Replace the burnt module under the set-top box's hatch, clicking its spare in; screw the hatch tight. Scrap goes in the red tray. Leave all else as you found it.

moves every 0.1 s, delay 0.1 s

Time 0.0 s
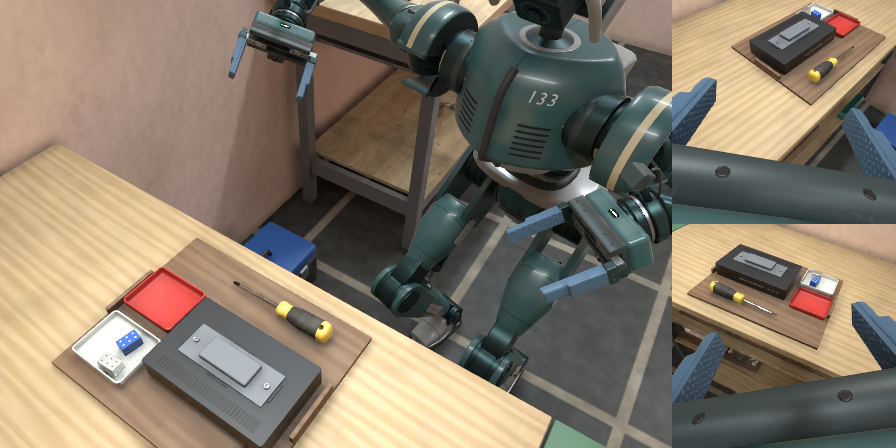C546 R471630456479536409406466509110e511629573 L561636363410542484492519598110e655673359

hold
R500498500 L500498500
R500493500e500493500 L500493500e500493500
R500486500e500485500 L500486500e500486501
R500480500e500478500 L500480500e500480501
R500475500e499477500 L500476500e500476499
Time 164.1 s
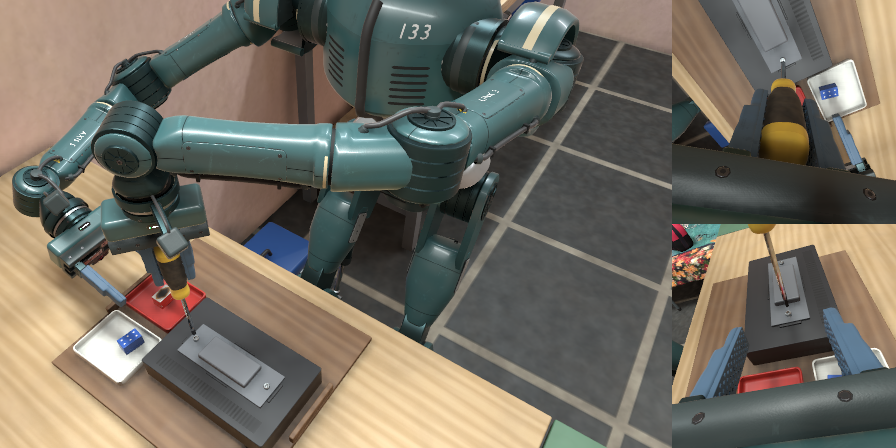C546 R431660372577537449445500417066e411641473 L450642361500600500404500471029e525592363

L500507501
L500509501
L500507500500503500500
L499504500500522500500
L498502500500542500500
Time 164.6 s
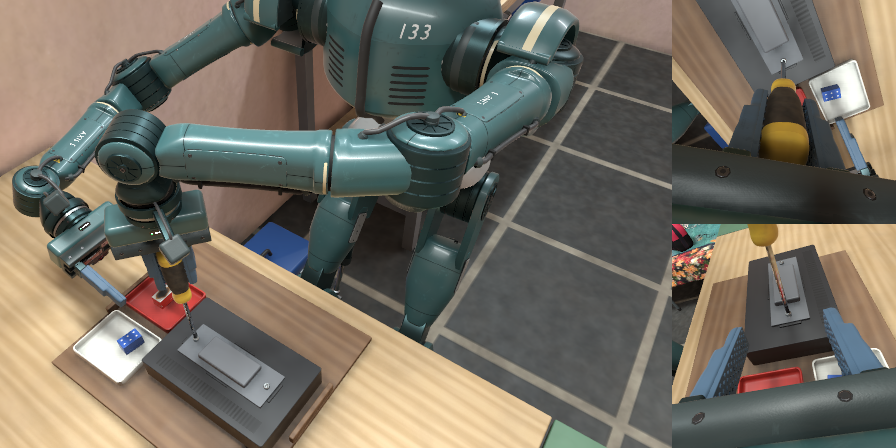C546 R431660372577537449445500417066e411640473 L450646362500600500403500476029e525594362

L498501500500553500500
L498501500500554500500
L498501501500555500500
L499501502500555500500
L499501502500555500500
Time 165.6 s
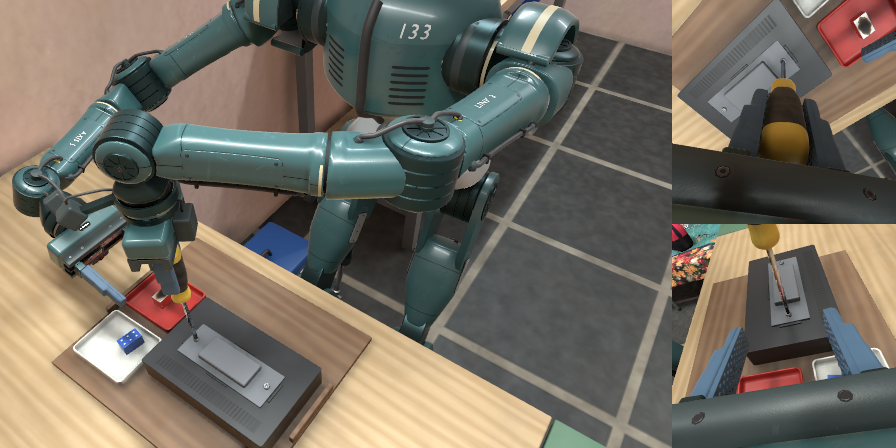C546 R431660372577537449445500417066e411641473 L449646363500600500514500599029e524596363

L501501501500555499500
L501501501500555499500
L502501501500555500500
L502501500500555500500
L502501500499554500500
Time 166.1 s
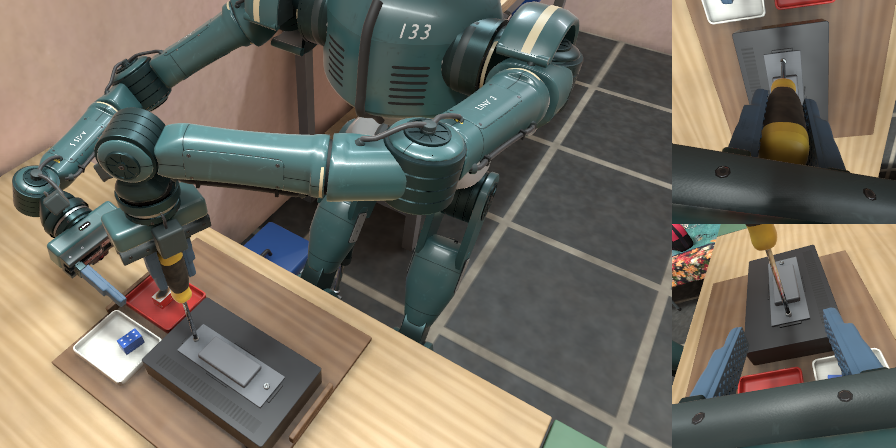C546 R431660372577537449445500417066e411641473 L449646364500600500591500542029e524596362

L502501500499555499500
L501501499499555499500
L501501499499555500500
L501501498499555500500
L501501498499555500500
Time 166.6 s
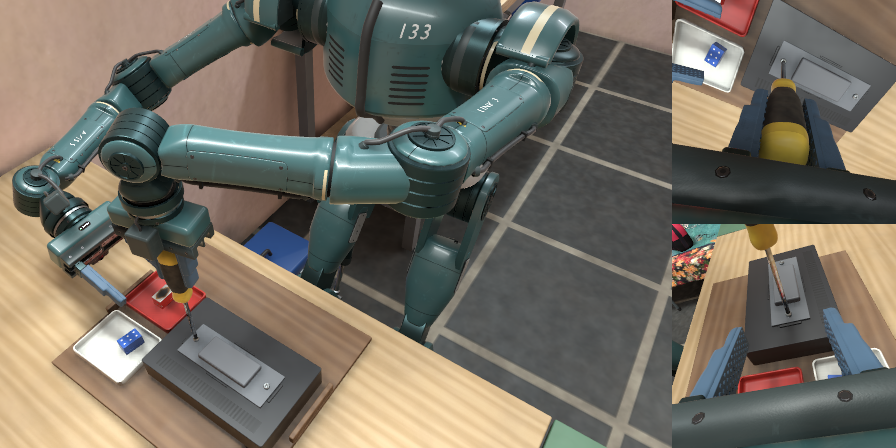C546 R431660373577537449445500417066e411641473 L450646363500600500585500447029e525597362

L500501498499555500500
L500501498499552500500
L500499498500533500500
L500496499
L500492500
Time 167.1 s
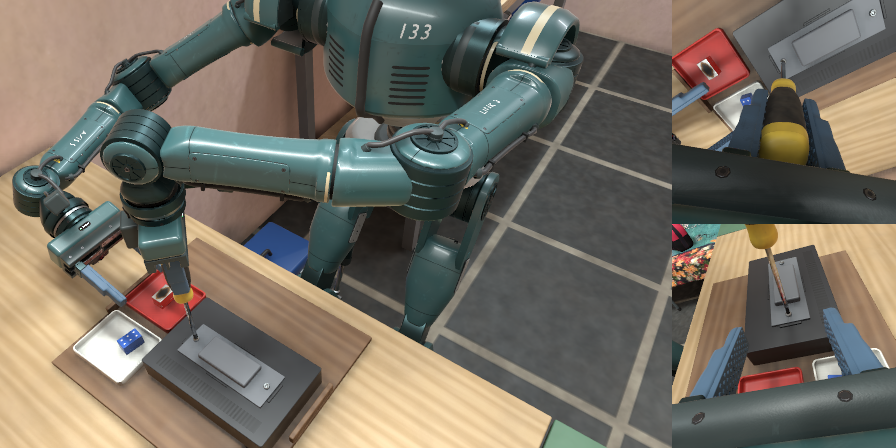C546 R431661372577537449445500417066e411641473 L451646363500600501521501402029e525597362

L500489500499497500500
L499493501500478500500
L499498502500457500500
L499500502500447501500
L499500502500446501500
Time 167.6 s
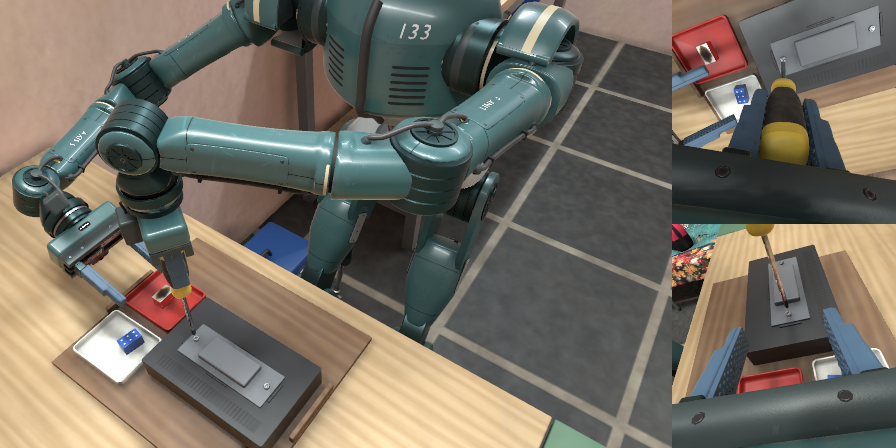C546 R431660372577537449445500417066e411641473 L450643363500600500558500419029e525595362

L499499501501446500500
L498499501501445500500
L498500500500445500500
L498500500500445501500
L498499500500445501500
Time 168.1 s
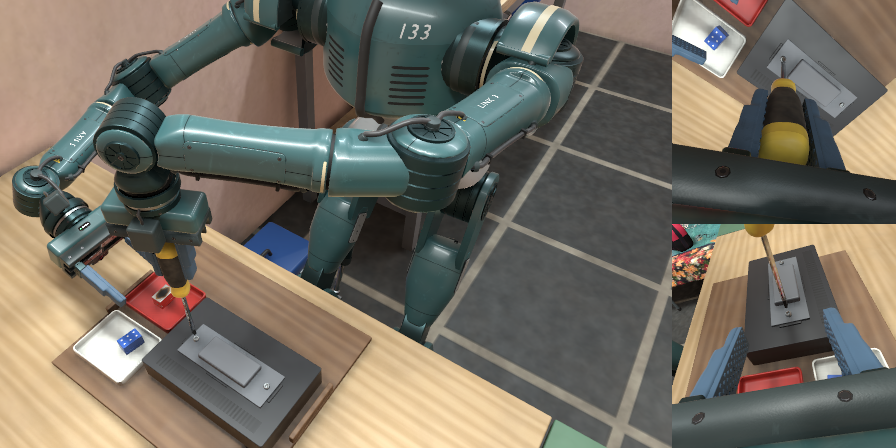C546 R431660372577537449445500417066e411641473 L450643363500600500600500505029e524595363

L499499499500445500500
L499500499500445500500
L499500499500445501500
L499500499500445501500
L499500498501445500500
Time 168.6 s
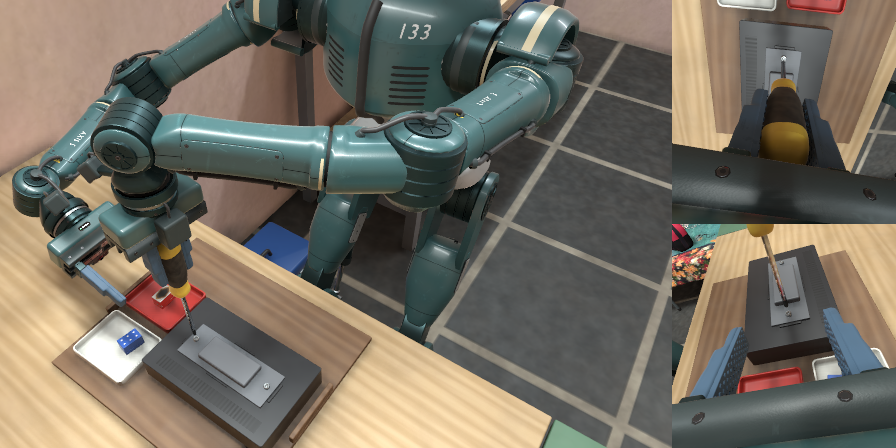C546 R431660372577537449445500417066e411641473 L449643363500600500550500587029e524594363

L499500498501445500500
L500500498500445500500
L500500498500445500500
L500499498500446501500
L501499499500445501500
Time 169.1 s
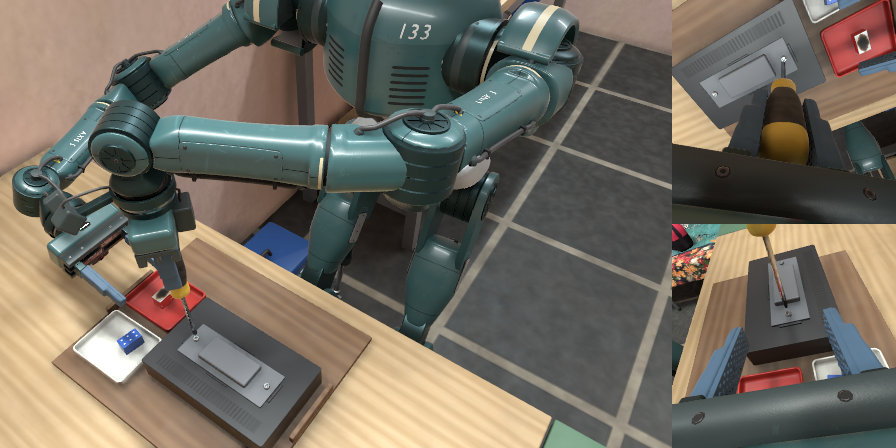C546 R431660372577537449445500417066e411641473 L449643362500600500454500589029e524593364

L502500499500445500500
L502500499501445500500
L502500499501445500500
L502499500500445500500
L502499500500449500500
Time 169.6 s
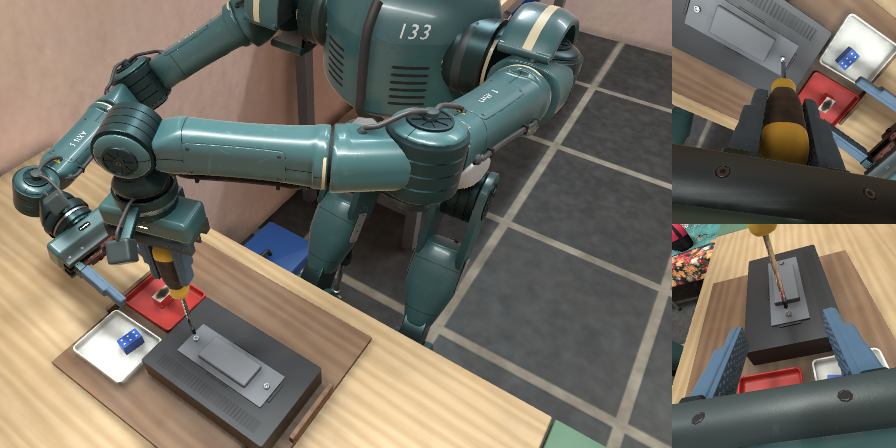C546 R431660372577537449445500417066e411641473 L450643361500600500400500509029e525592363

L501499500500468500500
L500500500500487500500
hold
hold
L500504500
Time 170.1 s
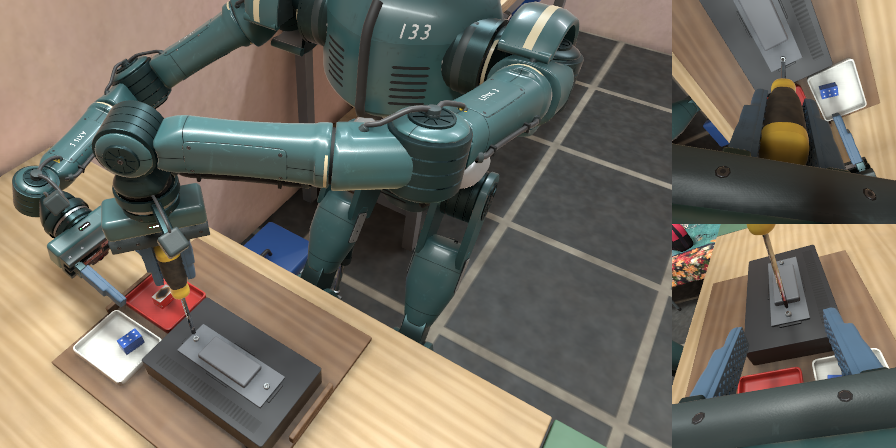C546 R431660372577537449445500417066e411641473 L450643362500600500404500470029e525592363

L501507500
L501509500
L500507500500504500500
L499504500500522500500
L498501500500542500500
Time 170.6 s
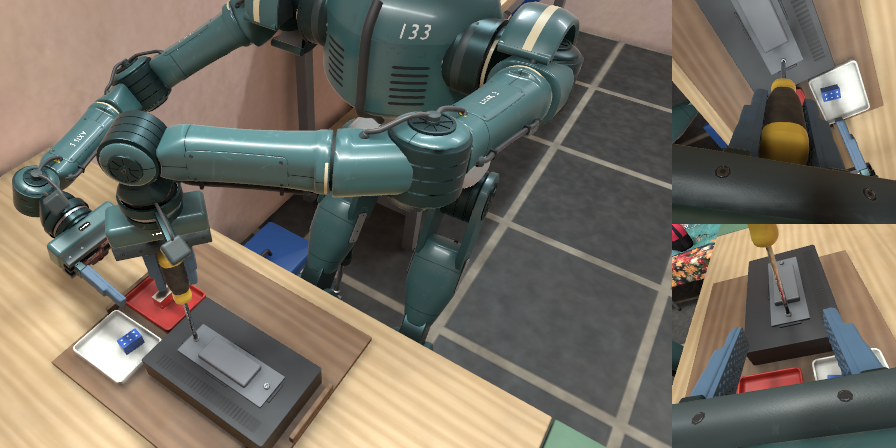C546 R431660372577537449445500417066e411640473 L450646362500600500403500476029e525594362

L498501500500553500500
L498501501500555500500
L499501501500555500500
L499501501500555500500
L499501501500555499500
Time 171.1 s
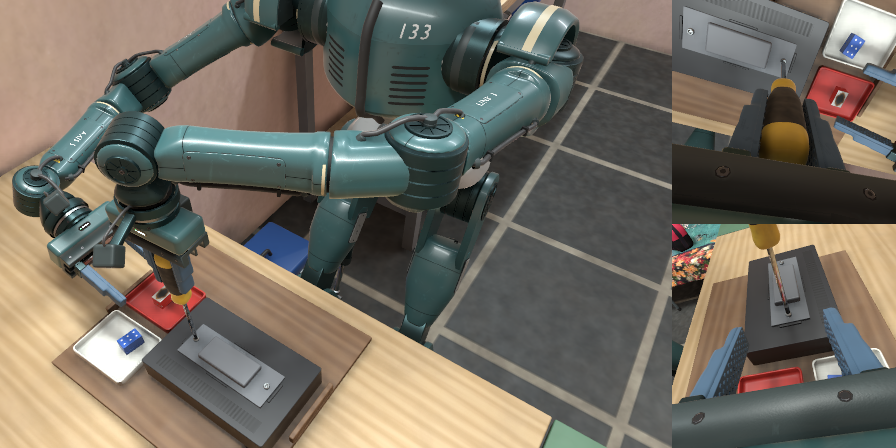C546 R431660372577537449445500417066e411641473 L449646362500600500424500565029e524595363

L499501502500555499500
L500501502499555499500
L501501502500555500500
L501501501500555500500
L501501501500554499500
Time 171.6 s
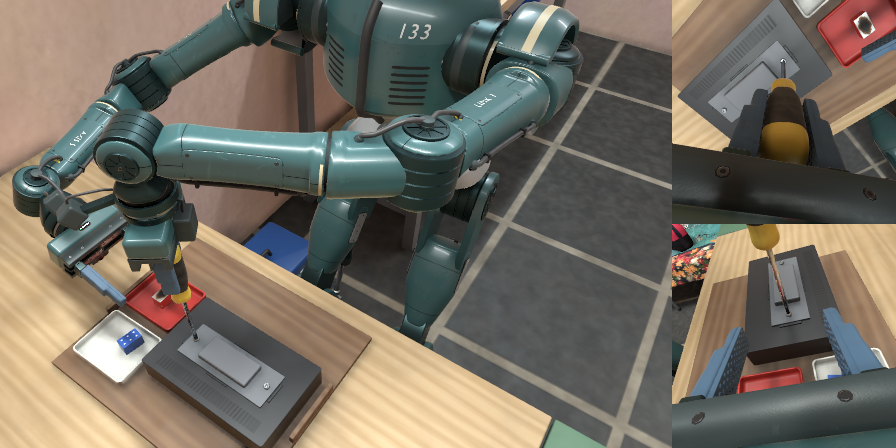C546 R431660373577537449445500417066e411641473 L449646363499600500514500599029e524596363

L501501501500555499500
L501501501499555499500
L502501501499555500500
L502501500500555500500
L502501499500555499500
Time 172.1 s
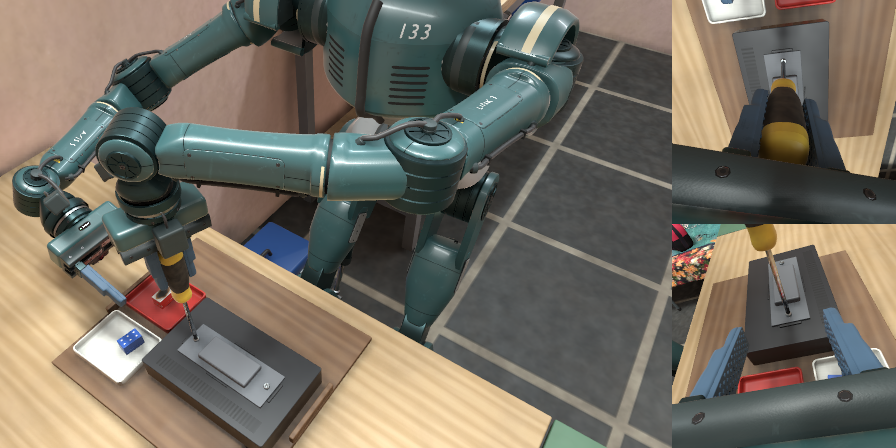C546 R431660373577537449445500417066e411641473 L449646364499600500591500542029e525596362

L502501499499555499500
L502501499499555500500
L502501499499555500500
L501501499499555499500
L501501498499555499500
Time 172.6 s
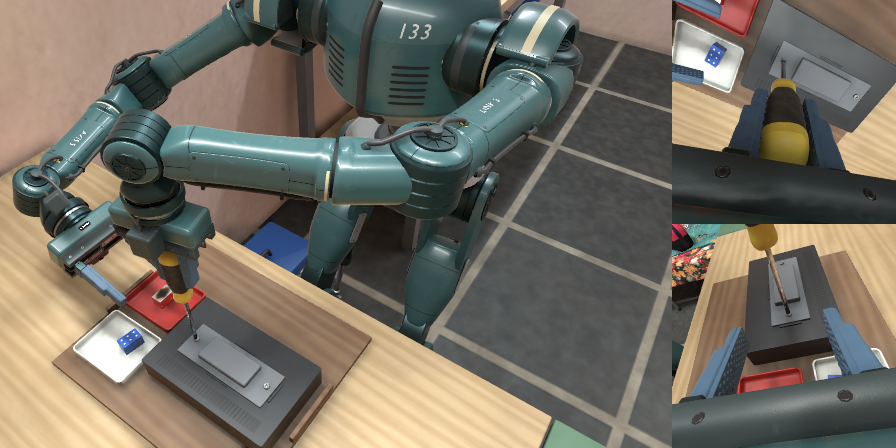C546 R431660372577537449445500417066e411641473 L450646363500600500584501446029e525597362

L501501498499555500500
L501501498499551500500
L500499499499533500500
L499496499
L499492499500502500500
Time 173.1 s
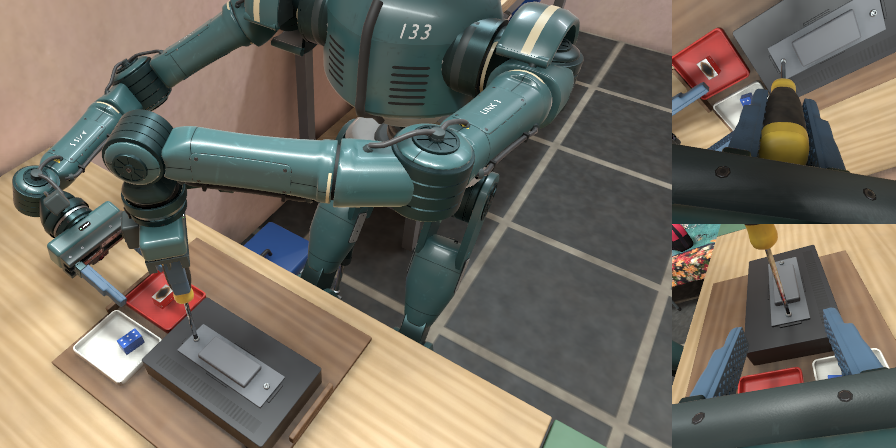C546 R431661372577537449445500417066e411641473 L451646363500600500521500402029e526597361

L500490500500496500500
L500493501500478500500
L499497502500458500500
L499499502500447500500
L499500501500445501500
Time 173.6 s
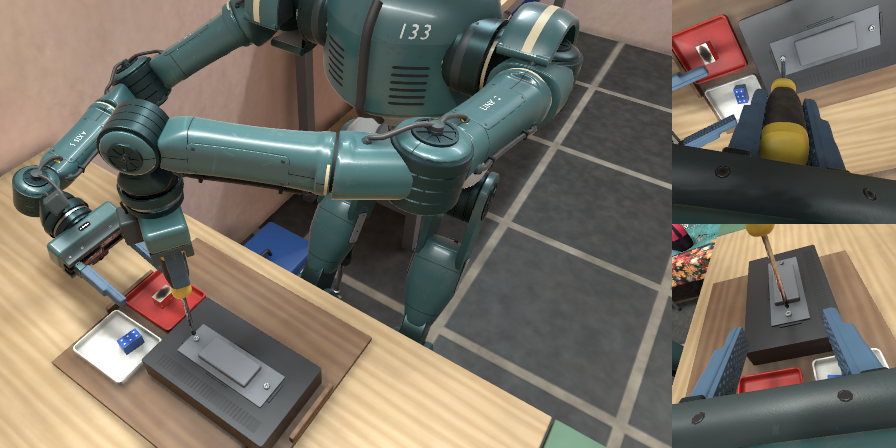C546 R431660372577537449445500417066e411641473 L450643363500600500558500418029e525595362

L499500501501445501500
L499500501501446501500
L498499501501445500500
L498499500500445500500
L498500500500445500500
